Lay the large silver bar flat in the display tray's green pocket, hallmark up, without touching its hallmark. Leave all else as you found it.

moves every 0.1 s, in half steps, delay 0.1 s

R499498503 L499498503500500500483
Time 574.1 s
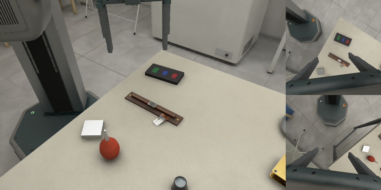C542 R396573343500600500600500499128e313524352 L491584380500600500600500499128e531518455

L500498496500504500500
L503500486498512501471
L509504471496520501500
L512508457495530504483
L514510446493536505500
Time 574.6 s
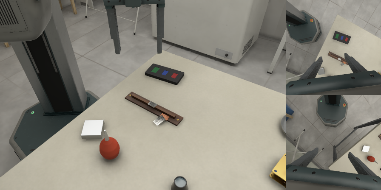C542 R396573343500600500600500499128e313524352 L492584375499600499599501489077e532520452

L516514439491542505483
L519518435491546505500
L519522435492546507482
L518526438494546507500
L516532439494546507483
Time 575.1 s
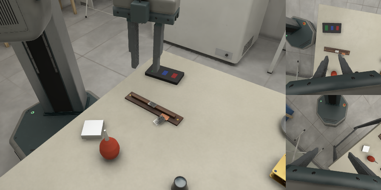C542 R396573343500600500600500499128e313524352 L497589360492600496589505454027e533523444

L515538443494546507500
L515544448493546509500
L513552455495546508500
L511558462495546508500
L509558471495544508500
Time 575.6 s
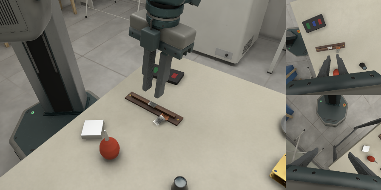C542 R396573343500600500600500499128e313524352 L500600350484599497567509427025e532525435

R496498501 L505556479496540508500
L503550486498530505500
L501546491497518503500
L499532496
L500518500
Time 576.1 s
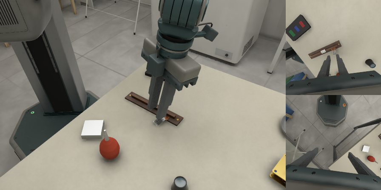C542 R396573343500600500600500499128e313524352 L501610347480598499554510416025e532528430

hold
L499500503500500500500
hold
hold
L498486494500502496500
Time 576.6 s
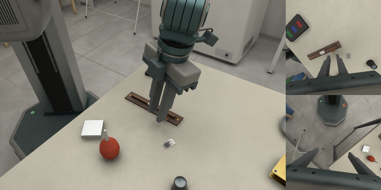C542 R396573343500600500600500499128e313524352 L501611347480598499553510416025e532529430

L498478484500504489500
L499480464500506483500
L501490446501508478500
L501510440502508476500
L502524442500508477500
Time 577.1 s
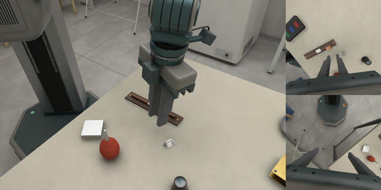C542 R396573343500600500600500499128e313524352 L501610337493600501550504414025e526519419

L500528455499506481500
L499524468498504488500
L498514484
hold
hold
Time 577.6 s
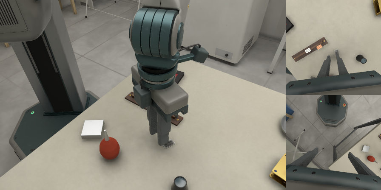C542 R396573343500600500600500499128e313524352 L501614332500600500548500412025e520516409

hold
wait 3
L497494503
hold
hold
hold
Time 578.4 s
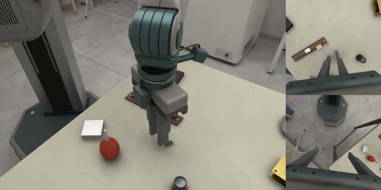C542 R396573343500600500600500499128e313524352 L501614332500600500548500412025e521516410

L499500498
L502504493
L503508486500502500500
L505510483
L505508483
L504506488
